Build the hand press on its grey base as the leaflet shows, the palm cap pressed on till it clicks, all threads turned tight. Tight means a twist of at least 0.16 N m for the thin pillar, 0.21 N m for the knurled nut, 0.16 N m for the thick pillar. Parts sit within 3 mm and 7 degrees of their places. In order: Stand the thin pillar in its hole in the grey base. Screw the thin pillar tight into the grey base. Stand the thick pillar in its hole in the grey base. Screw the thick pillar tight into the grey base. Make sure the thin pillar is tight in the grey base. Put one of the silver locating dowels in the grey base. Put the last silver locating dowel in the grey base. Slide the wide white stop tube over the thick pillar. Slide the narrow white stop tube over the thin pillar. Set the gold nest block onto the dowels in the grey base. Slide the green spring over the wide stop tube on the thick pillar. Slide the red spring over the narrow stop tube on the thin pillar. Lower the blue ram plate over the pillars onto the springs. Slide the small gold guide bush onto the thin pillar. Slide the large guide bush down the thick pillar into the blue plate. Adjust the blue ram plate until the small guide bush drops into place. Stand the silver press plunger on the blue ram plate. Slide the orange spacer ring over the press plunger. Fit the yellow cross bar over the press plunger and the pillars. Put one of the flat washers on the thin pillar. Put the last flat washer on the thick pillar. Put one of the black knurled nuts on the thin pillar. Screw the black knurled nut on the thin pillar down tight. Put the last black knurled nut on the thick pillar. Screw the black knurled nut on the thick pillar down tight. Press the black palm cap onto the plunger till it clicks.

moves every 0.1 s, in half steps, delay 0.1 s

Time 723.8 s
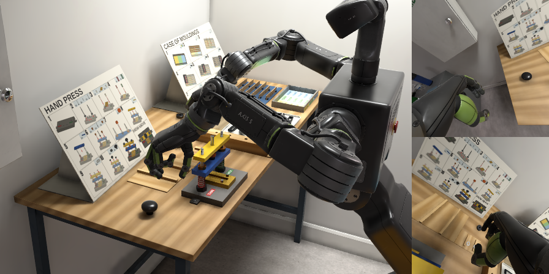C525 R498673638500600499410500543016t517525607i517570608m506543574r490540566l479539560e572623687 L483649513500600500600500491036t514479624i524428625m506428626r490460566l479461560e555610451

R493584543502500499500t500498500i501497500m500501500l501500500e512540512
R496592524i500496500m500500501l500500501
R501592511t500504500i500497500
R502578504t500505499i500496499m500500499r500500499l500500499
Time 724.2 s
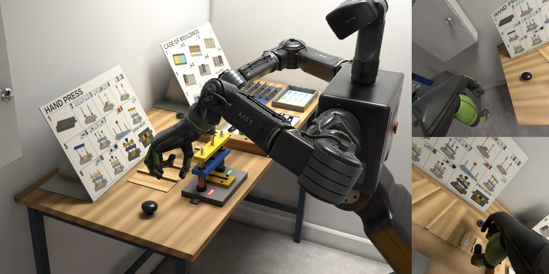C525 R497692644500600500410500543017t517524607i517568608m506544575r490540566l479539560e574633689 L483649513500600500600500491036t514479624i524428625m506428626r490460566l479461560e555611451

R503558501t500502500i500499500m500500499r500501500l500500499
R503538501t500503499i501496499r500500499
R503520501t500500501i500501500m500500501r500500501
hold
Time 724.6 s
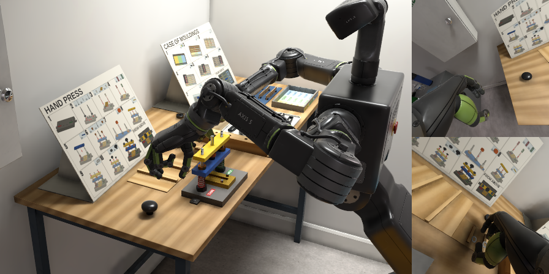C525 R497702645500600500410500543012t517527606i518565607m506544574r490540566l479539559e574638689 L483649513500600500600500491036t514479624i524428625m506428626r490460566l479461560e555611451

R502500499t500499500
hold
hold
hold
R502504499
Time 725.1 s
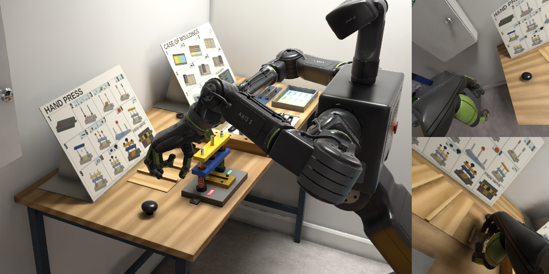C525 R497702644500600500410500543014t517527606i517567607m506544574r490540566l479539559e574639688 L483649513500600500600500491036t514479624i524428625m506428626r490460566l479461560e555611451

R501510497e496500497
R501514497
R500512500
R503510501
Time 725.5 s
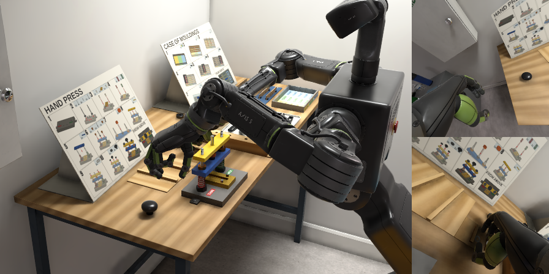C525 R497705644500600500410500543014t517527606i517567607m506544574r490540566l479539559e573639688 L483649513500600500600500491036t514479624i524428625m506428626r490460566l479461560e555610451

hold
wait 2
R503500501
R503504501498502501500
R503508501
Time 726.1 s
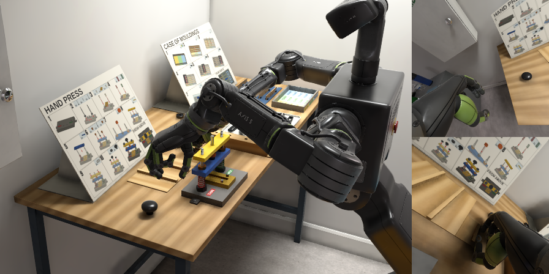C525 R497706644500600500410500543014t517527606i517567607m506544574r490540566l479539559e573640688 L483649513500600500600500491036t514479624i524428625m506428626r490460566l479461560e555610451

R501508502
R503506501
R503498501
hold
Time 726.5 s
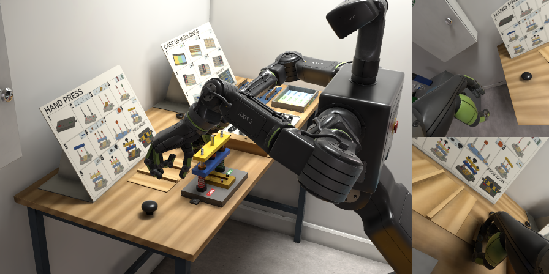C525 R497707644500600499410500544014t517527606i517567607m506544574r490540566l479539559e573641688 L483649513500600500600500491036t514479624i524428625m506428626r490460566l479461560e555610451

Ri499501501
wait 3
Rt500501501i500500501
Rt501505500i501496500
Ri501495500
R502500499
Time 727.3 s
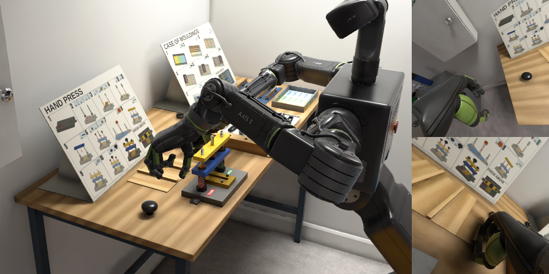C525 R497707644500600499410500544010t517529606i518565608m506544574r490540566l479539559e573641688 L483649513500600500600500491036t514479624i524428625m506428626r490460566l479461560e555610451

Rt500502500i500495500
Ri500496500
Rt499496500i500496500
Rt500496500i501496500
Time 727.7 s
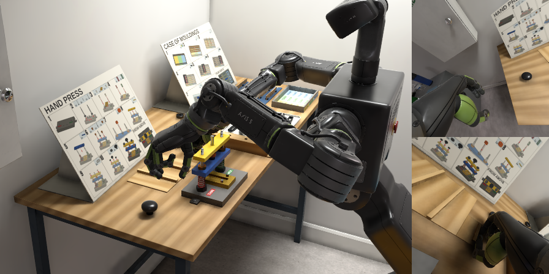C525 R497707644500600499410500544005t518532606i518560607m506544574r490540566l479539559e573641688 L483649513500600500600500491036t514479624i524428625m506428626r490460566l479461560e555610451

Ri501496500
Ri500496500
Ri500496500
Ri500496500
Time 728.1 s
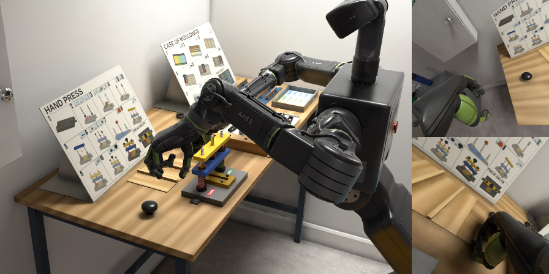C525 R497707644500600499410500544006t518528606i519556607m506544574r490540566l479539559e573641688 L483649513500600500600500491036t514479624i524428625m506428626r490460566l479461560e555610451

Ri501496500
Rt500502500i500499500
Rt500505498i500498498m500500498r500500498l500500499
Rt500507497i500496497m500500497r500500497l501500497
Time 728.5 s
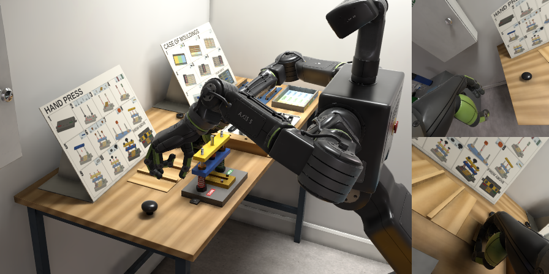C525 R497707644500600499410500544006t518528607i519554608m506544574r490540566l479539559e573641688 L483649513500600500600500491036t514479624i524428625m506428626r490460566l479461560e555610451

Ri501494496
Rm500500497r500500497
Rm500500497r500500497l501501498
Rm500500497l501500498
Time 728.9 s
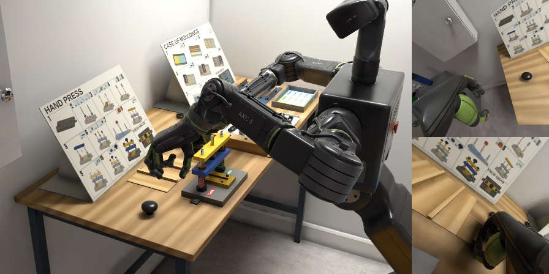C525 R497707643500600499410500544004t518531607i518557608m506544571r490540563l479539556e573641688 L483649513500600500600500491036t514479624i524428625m506428626r490460566l479461560e555610451

Rm500500497r500500497l500500498
Rm500500497r500500497l500500498
R501496502
R501484502m500500497r500501497l500501498
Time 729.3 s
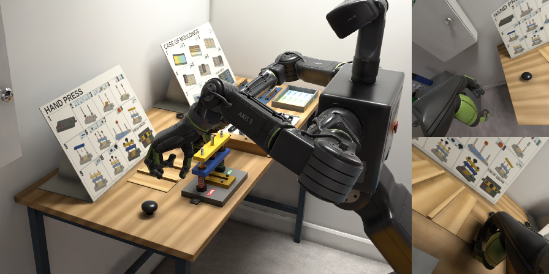C525 R497707644500600499410500544004t518531607i518557608m506544567r491540559l479540553e573641688 L483649513500600500600500491036t514479624i524428625m506428626r490460566l479461560e555610451

R501468502t499502497i501493496m500500497
R503454501t499500498i501495497m500501498l500501499
R504432498i501496498m500501500r499502500l500501500
R502410495i501495498m500500502r499501501l500500501e499452503
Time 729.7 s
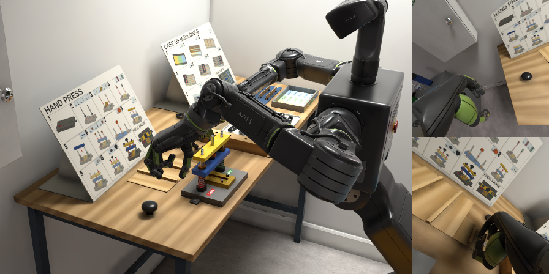C525 R497697644500600499410500544005t517530607i519556608m506545564r490541557l479541552e574636689 L483649513500600500600500491036t514479624i524428625m506428626r490460566l479461560e555610451

R503402472i501496498e487446491
R505410440t500501499r500500502l500500501e468450475
R507426411m500500501r500500501
R507442395
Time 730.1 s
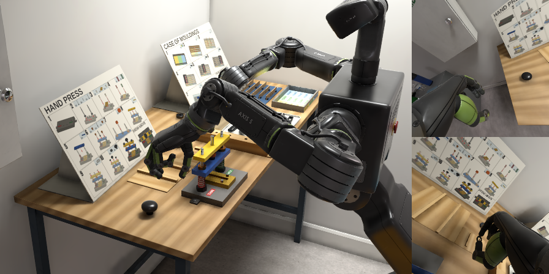C525 R498679632500600499410500544005t517530606i519556608m506544566r490542559l478541553e568626684 L483649513500600500600500491036t514479624i524428625m506428626r490460566l479461560e555611451

R506452389
R506456389t500502499i501495498
R508454390t500503498i501495497m500500499r500501499e442468419
R508454390i501494497m500501498r500501498l500500499e449464414
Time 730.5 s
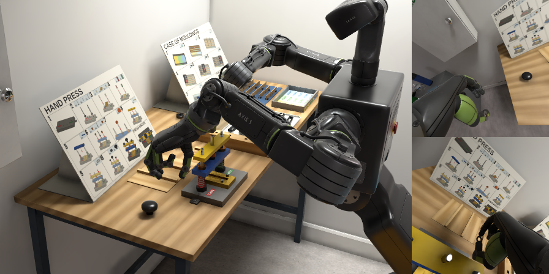C525 R499669608500600500410500544004t517530607i519555608m506544566r490542559l478541553e555620668 L483649513500600500600500491036t514479624i524428625m506428626r490460566l479461560e555610451

R508454388t500504498m500500497l500501498e453464405
R508456388i501494496m500501498r500501498e461466401
R506478409e475462417
R505518445e485482445
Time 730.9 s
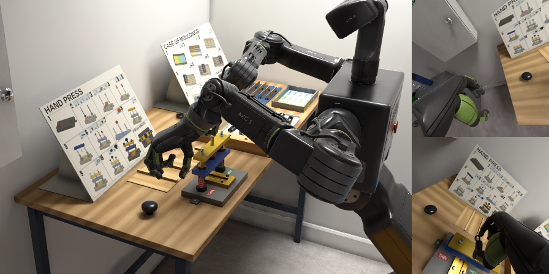C525 R500662585500600500410500544004t518531607i519556608m506545563r490543556l478542551e547612649 L483649513500600500600500491036t514479624i524428625m506428626r490460566l479461560e555610451

R504536476m500500499
R502528495498498501500
R500514500
R503506501
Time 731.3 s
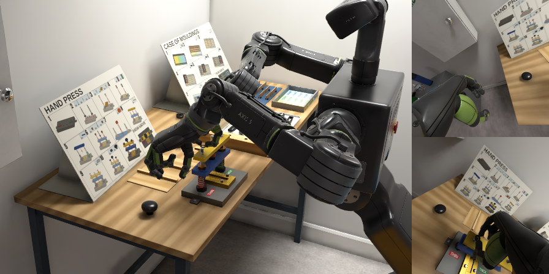C525 R500668582500600499410500543004t517531607i519556608m506545563r490543556l478542551e545614646 L483649513500600500600500491036t514479624i524428625m506428626r490460566l479461560e555610451

R503502501
hold
hold
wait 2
R501498506501500502500
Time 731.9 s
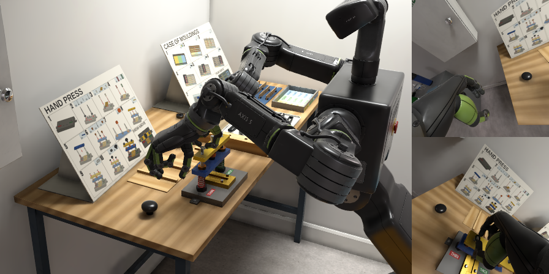C525 R500668582500600499410500543004t517531607i519556608m506545562r490543556l478542551e545614646 L483649513500600500600500491036t514479624i524428625m506428626r490460566l479461560e555610451

R500498509
hold
R502498504
hold
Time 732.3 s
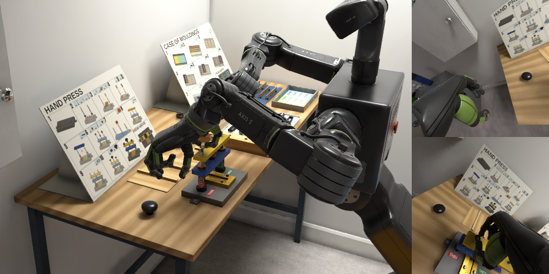C525 R500668583499600500410499543004t517531607i519556608m506545562r490543556l478542551e546614647 L483649513500600500600500491036t514479624i524428625m506428626r490460566l479461560e555610451

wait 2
R503500501
hold
R501502502498500501500
R500502500t501504497i501494497
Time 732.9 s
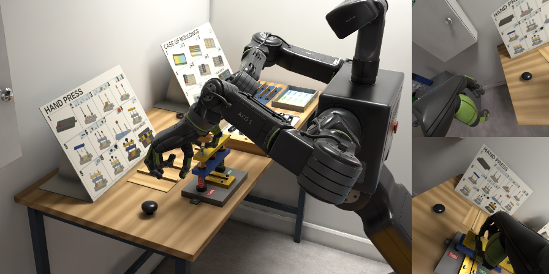C525 R500668583499600499410499543004t517531607i519556608m506545562r490543556l478542551e546615647 L483649513500600500600500491036t514479624i524428625m506428626r490460566l479461560e555610451

R500502500
R501500502
R502500504
R504500505
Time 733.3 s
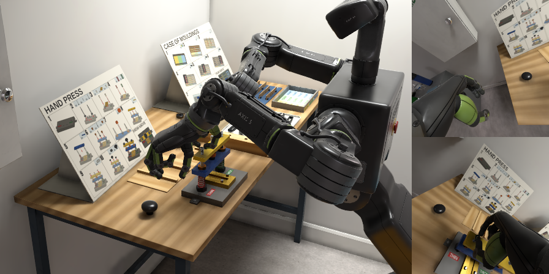C525 R500669583499600499410499543003t518532607i520556609m506545562r490543556l478542551e546615647 L483649513500600500600500491036t514479624i524428625m506428626r490460566l479461560e555610451

hold
R505500502
R504500500
R501500497
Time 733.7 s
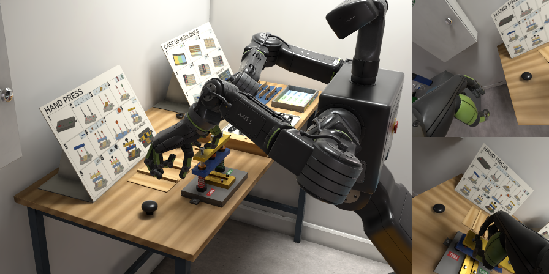C525 R500669583499600499410499543003t518532607i520557609m506545562r490543556l478542551e546615648 L483649513500600500600500491036t514479624i524428625m506428626r490460566l479461560e555610451

hold
R498498501
hold
R500500504t501502497i501492495
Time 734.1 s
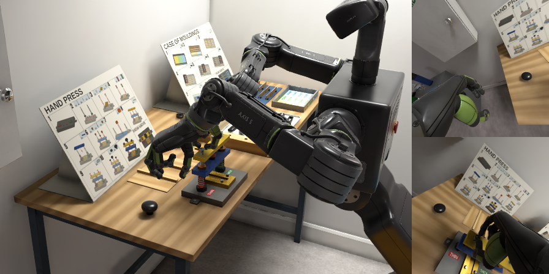C525 R500669583499600499410499543003t518532607i520556609m506545562r490543556l478542551e545615647 L483649513500600500600500491036t514479624i524428625m506428626r490460566l479461560e555610451

hold
R502500504
R503500501
R504500498
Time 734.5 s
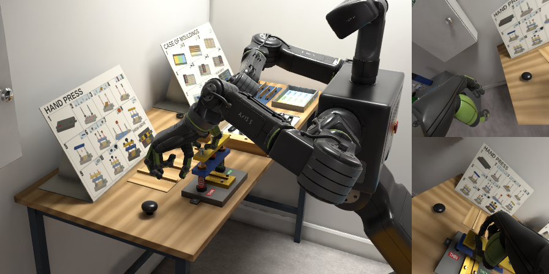C525 R500670583499600499410499543004t518532607i520556609m506545562r490543556l478542551e546616648 L483649513500600500600500491036t514479624i524428625m506428626r490460566l479461560e555610451

hold
R500498500
R498498501
hold
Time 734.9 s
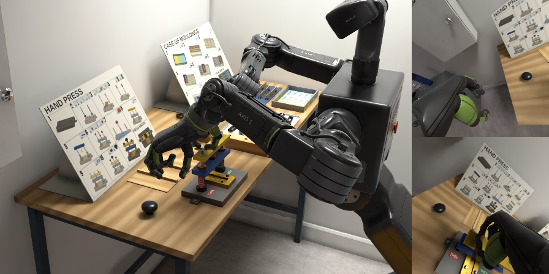C525 R500670583499600499410499543004t518532607i520556609m506545562r490543556l478542551e545616647 L483649513500600500600500491036t514479624i524428625m506428626r490460566l479461560e555610451

R499500503
R502500504
R502502504
R501506502
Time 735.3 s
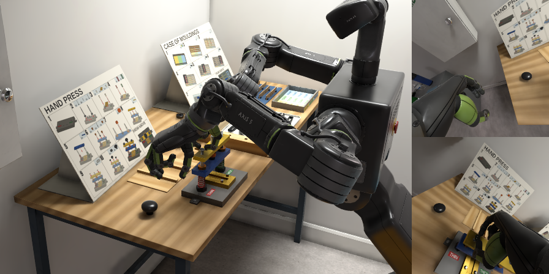C525 R500670583499600499410499543004t518532607i520556609m506545562r490543556l478542551e545616648 L483649513500600500600500491036t514479624i524428625m506428626r490460566l479461560e555610451

R502510499
R502510499
R500510500
R501508502
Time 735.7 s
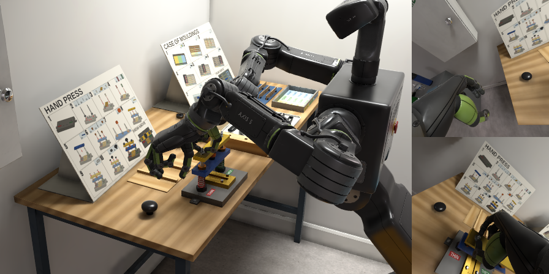C525 R500673583499600499410499543004t518532607i520556608m506545562r490543556l478542551e545617647 L483649513500600500600500491036t514479624i524428625m506428626r490460566l479461560e555610451

R501506502
hold
hold
Rt501502499i500493496
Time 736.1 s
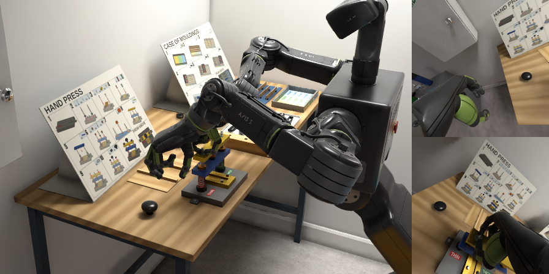C525 R500674583499600499410499543004t518532607i520556608m506545562r490543556l478542551e545618648 L483649513500600500600500491036t514479624i524428625m506428626r490460566l479461560e555610451

Rt500501499i500497498
Rt500499500i501500500
Rt500497499i500503500
Rt500495501i500505500
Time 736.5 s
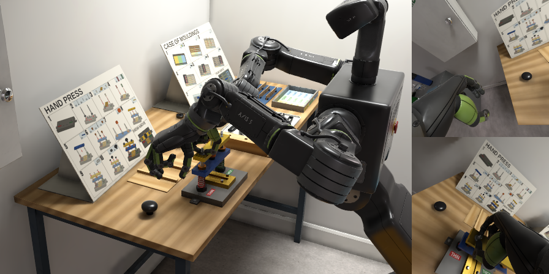C525 R500674583499600499410499543005t518531607i520556608m506545562r490543556l478542551e545618648 L483649513500600500600500491036t514479624i524428625m506428626r490460566l479461560e555610451

Rt499492500i499512500m500499503r500499502l500499502
Rt499497500i498510500m500498507r500498504l500499503
Rm500499508r500497504l501498505
Rm500499507r500499505l500499503
